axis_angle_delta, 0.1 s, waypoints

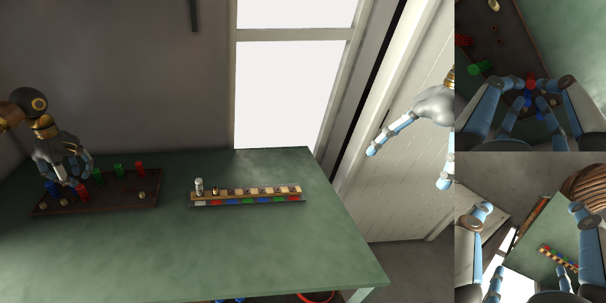R 628 -439 314, 0 0 -100, 0 100 0, 195, tips 0 -110 179, 109 0 179, 0 109 179, -109 0 179. L 624 602 128, 0 -1 -100, -88 -48 1, 40, tips 0 30 179, 29 0 179, 0 -30 178, -30 0 179. Base. Camera 122 10 668, 79 8 -61, 10 -99 0

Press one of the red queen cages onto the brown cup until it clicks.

right position: 0.0 -0.1 0.0; rotation: 0.45 -0.87 -0.18 0.1; ring: 0.0 0.0 0.0
left position: -0.1 0.4 0.0; rotation: 0.97 -0.11 0.23 0.3; gripper: 4.0; thumb: 0.0 0.0 0.0; index: 0.0 0.0 0.0; middle: 0.0 0.0 0.0; ring: 0.0 0.0 0.0
base: -0.1 0.0 0.0
